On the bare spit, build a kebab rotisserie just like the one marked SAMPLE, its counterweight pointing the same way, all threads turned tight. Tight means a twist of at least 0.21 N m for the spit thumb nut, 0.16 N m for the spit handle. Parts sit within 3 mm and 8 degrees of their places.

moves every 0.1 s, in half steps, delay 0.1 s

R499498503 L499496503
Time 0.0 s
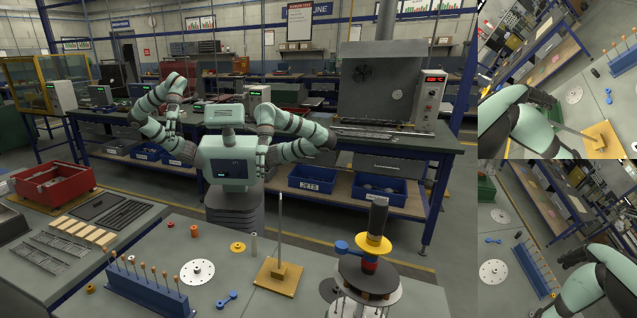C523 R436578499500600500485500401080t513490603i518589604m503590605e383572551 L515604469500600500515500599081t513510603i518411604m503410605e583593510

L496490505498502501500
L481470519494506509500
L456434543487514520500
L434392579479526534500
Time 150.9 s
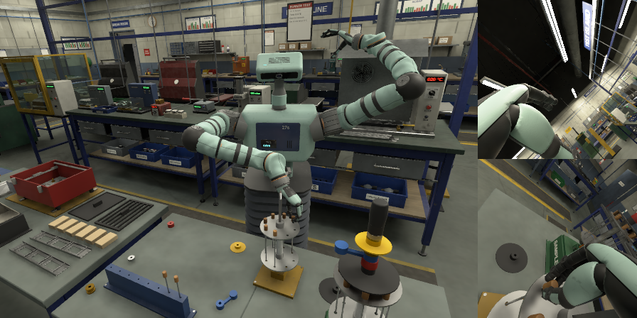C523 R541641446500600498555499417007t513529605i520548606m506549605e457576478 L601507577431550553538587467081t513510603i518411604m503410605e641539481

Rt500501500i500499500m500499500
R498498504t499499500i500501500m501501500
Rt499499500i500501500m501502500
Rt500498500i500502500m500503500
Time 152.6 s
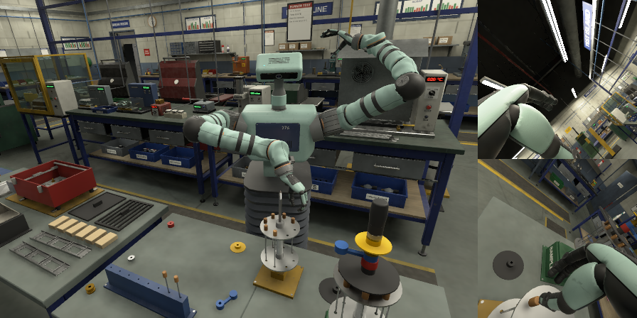C523 R545628447500600498555499417023t512522605i520557606m506557605e460565479 L600507577431550553538587467081t513510603i518411604m503410605e641539481

R499394503
R497394502500502500500
R493400500
R487412498500502500500
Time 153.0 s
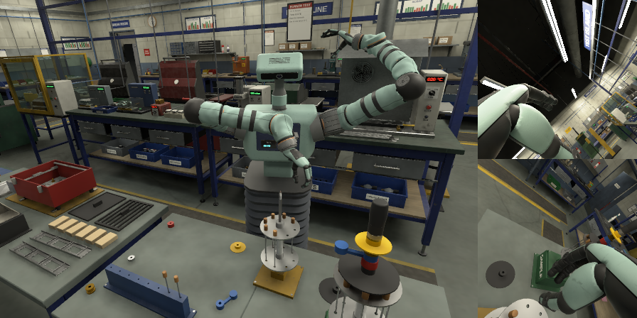C523 R546608447500600498554498416023t512522605i520557606m506557605e461551483 L601507577431550553538587467081t513510603i518411604m503410605e641539481

R476432496
R466454491500502500500
R451480486
R436500481500502500500
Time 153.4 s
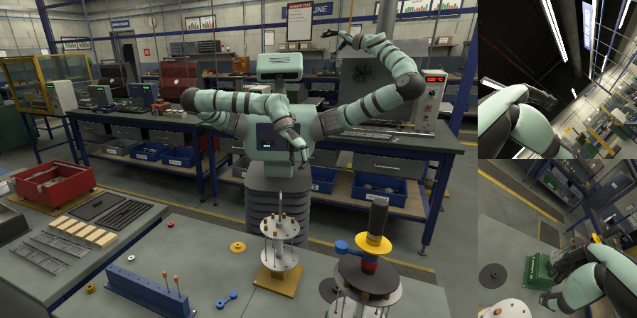C523 R542590446500600498553498415023t512522605i520557606m506557605e457544488 L601507578431550553538587467081t513510603i518411604m503410605e641539481

R423520477
R416538474501502502500
R413546474501504502500
R413546474
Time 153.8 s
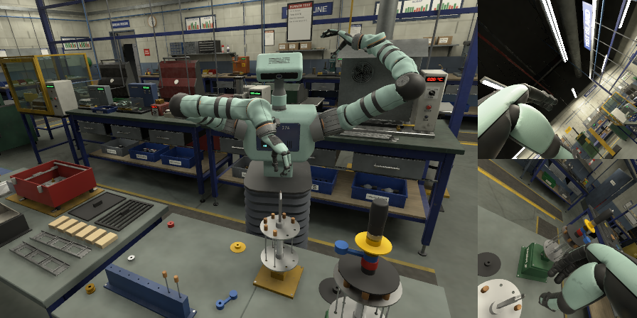C523 R526594440500600499552499414023t512522605i520557606m506557605e445550491 L600507577431550553538587467081t513510603i518411604m503410605e641539481

R412546472500502500500
R412546472500502500500
R413546474500502500500
R413548474
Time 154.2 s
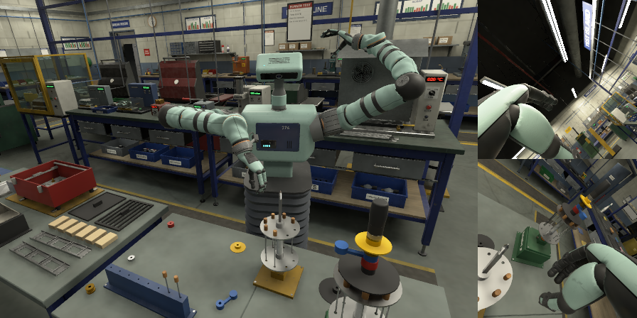C523 R509604434500600499550499414023t512522605i520557606m506557605e433560496 L600507577431550553538587467081t513510603i518411604m503410605e641539481

R412548472500502500500
R412546472500504500500
R412546472
R415546473
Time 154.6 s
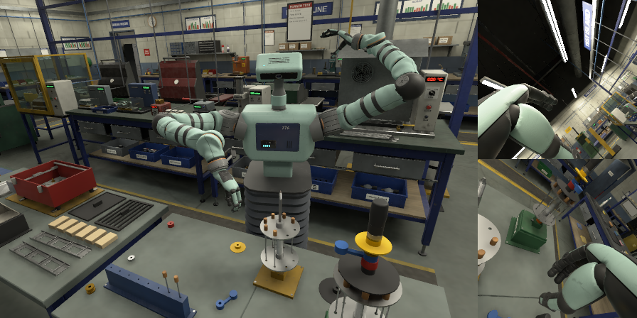C523 R487616427500600499549499413023t512522605i520557606m506557605e425569501 L600507577431550553538587467081t513510603i518411604m503410605e641539481

R413546474499502503500
R412546472499504503500
R415546473
R415546473500502500500
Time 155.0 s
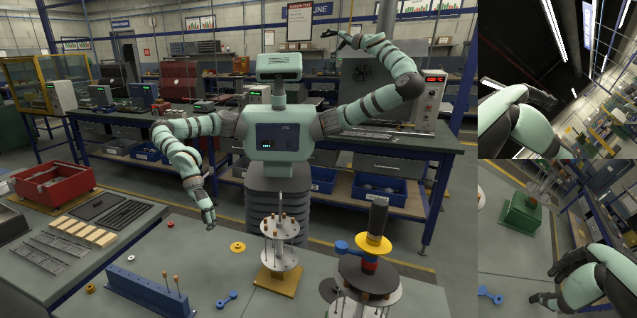C523 R470626421500600500548500412023t512522605i520557606m506557605e421577504 L600507577431550553538587467081t513510603i518411604m503410605e641539481

R414546471e502532496
R414546471498502501500
R412546472498504501500
R418546473
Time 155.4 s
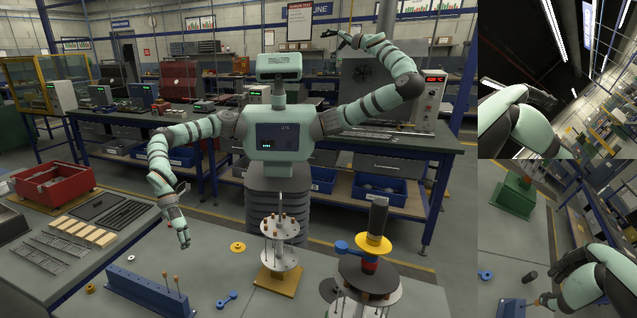C523 R449638413500600500547500412023t512522605i520557606m506557605e422584504 L600507577431550553538587467081t513510603i518411604m503410605e641539481

R432536478
R450526484499502503500
R474512492
hold
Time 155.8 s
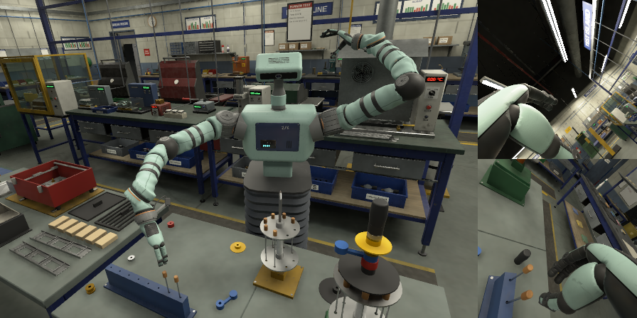C523 R433647408500600500545500411023t512522605i520557606m506557605e426593500 L600507577431550553538587467081t513510603i518411604m503410605e641539481

R502496503
hold
R501500502
R507520503
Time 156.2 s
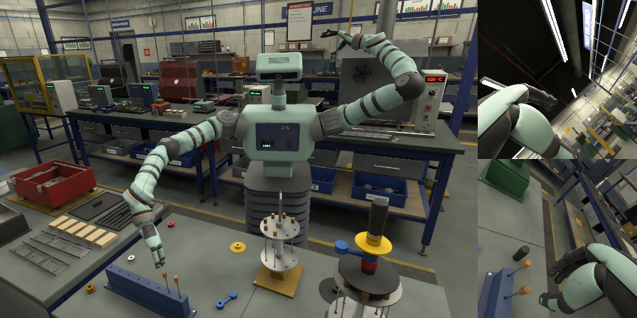C523 R432648408499600500545500411023t512522605i520557606m506557605e426593500 L600507578431550553538587467081t513510603i518411604m503410605e641539481

R514540508499502498500
R514542508
R510538505t500505500i500495500m500497500
R508532505t500507500i500492500m500495500
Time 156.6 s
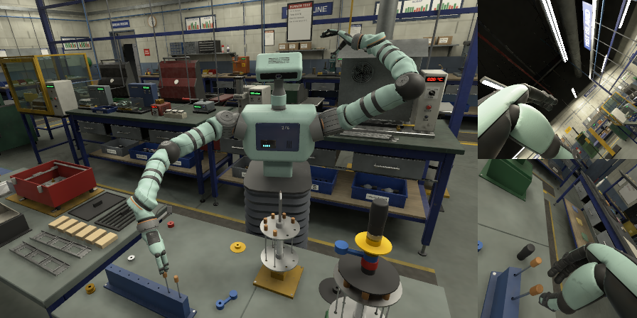C523 R434655409500600500544500410023t512522605i520557606m506557605e426597500 L600507577431550553538587467081t513510603i518411604m503410605e641539481

R502528503i500492499m500495500
R499514503500500500500t500506500i500492499m500494500
Rt500506500i500493500m500494500
Ri500494500m500494500
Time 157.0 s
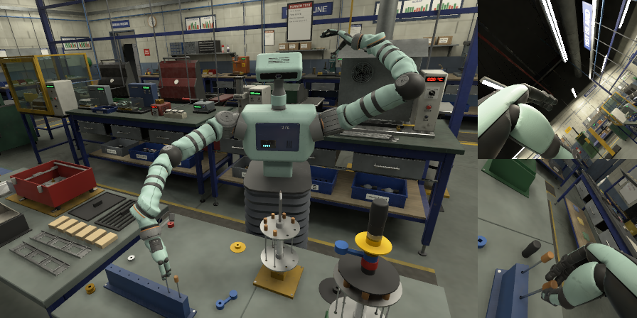C523 R435661409500600500544500410009t512528605i520548606m506551606e428600500 L600507577431550553538587467081t513510603i518411604m503410605e641539481

Rt501504499i499498499m500498499
R501498502t501505498
hold
hold
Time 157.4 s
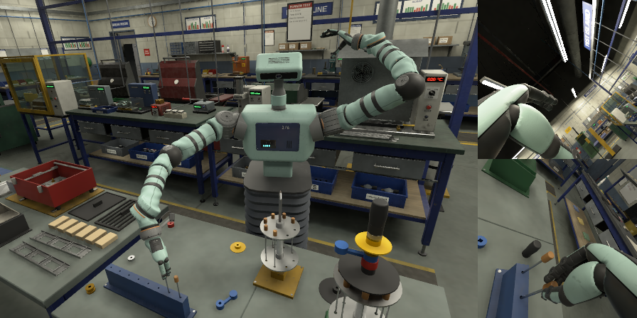C523 R435661409500600500544500410006t513529605i520546606m506550606e428600499 L600507578431550553538587467081t513510603i518411604m503410605e641539481

hold
hold
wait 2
R502496503
hold
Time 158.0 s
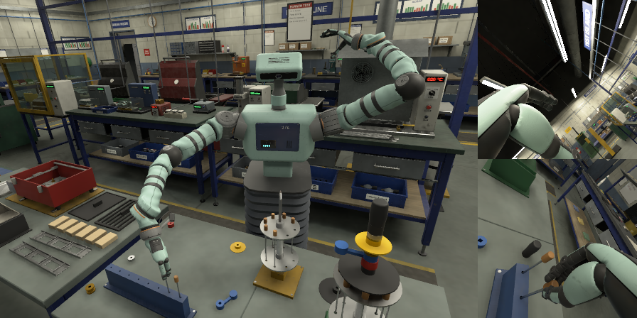C523 R435661409500600500544500410006t513530605i520547606m506550606e428600499 L600507578431550553538587467081t513510603i518411604m503410605e641539481

hold
R501476502
R501450502e491468501
R501426502
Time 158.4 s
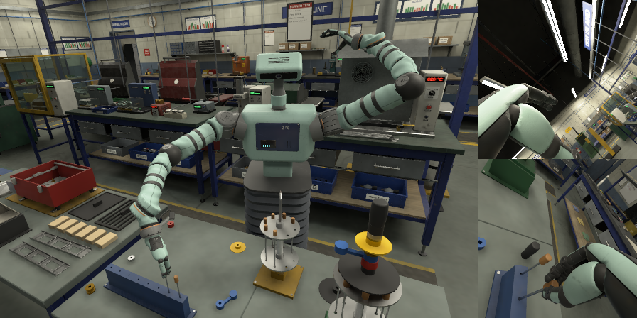C523 R435658409500600500544500410006t513530605i520547606m506550606e427599500 L600507577431550553538587467081t513510603i518411604m503410605e641539481

R501410502
R501406502
R501402502500498500500
R501398502502494499500
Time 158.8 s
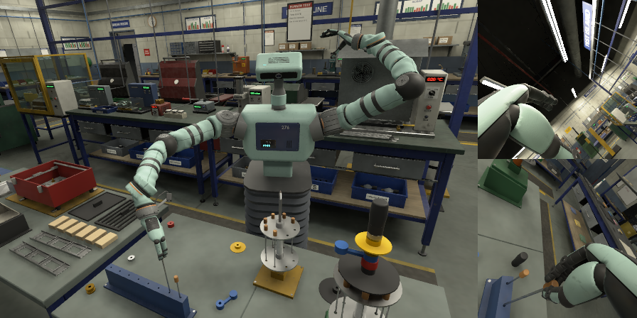C523 R435640409500600499544500410006t513530605i520547606m506550606e424589501 L600507578431550553538587467081t513510603i518411604m503410605e641539481

R501396502502490499500
R505396504500486500500e508452490
R512400504500484500500
R527414509500484500500t499503499
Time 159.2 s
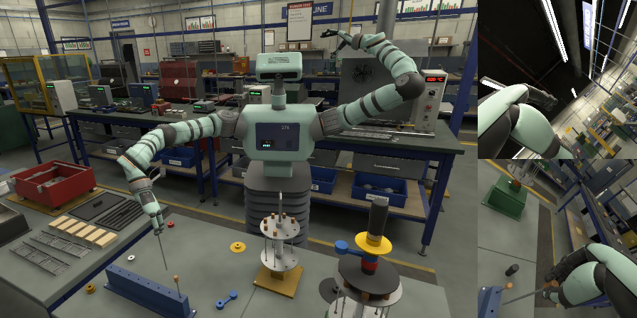C523 R436617409500600500552500414006t513530605i520547606m506550606e424579501 L600507577431550553538587467081t513510603i518411604m503410605e641539481

R547432515500484500500
R569452521500482500500
R587470523502482499500
R598480526502484499500
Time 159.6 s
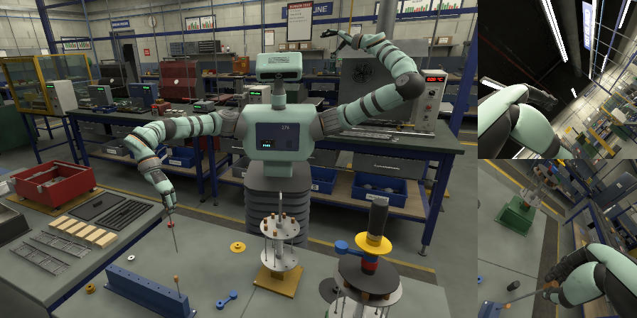C523 R448605412500600500562500422006t512529605i520547606m506550606e425573500 L600507578431550553538587467081t513510603i518411604m503410605e641539481

R604484527500484500500e504484500
R605486529500484500500
R603484530502482499500
R604484527501482497500
